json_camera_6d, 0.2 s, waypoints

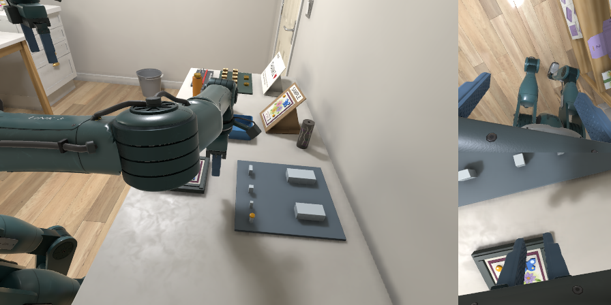R -33 40 680, -8 80 59, -5 59 -81, 23. L -510 -274 707, -7 80 60, 76 43 -49, 110. Base. Camera 524, 7 -80 -60
{"right": {"position": [-0.033, 0.040, 0.680], "rotation": [0.996, 0.091, 0.004, -0.050, 0.590, -0.806], "gripper": 0.023}, "left": {"position": [-0.510, -0.274, 0.707], "rotation": [0.648, -0.417, 0.637, 0.758, 0.435, -0.486], "gripper": 0.110}, "base": [0.000, 0.000, 0.000]}

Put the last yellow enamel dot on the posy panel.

{"right": {"position": [-0.004, 0.068, 0.650], "rotation": [0.996, 0.090, 0.003, -0.050, 0.588, -0.807], "gripper": 0.023}, "left": {"position": [-0.509, -0.274, 0.707], "rotation": [0.648, -0.417, 0.637, 0.758, 0.435, -0.486], "gripper": 0.110}, "base": [0.000, 0.000, 0.000]}
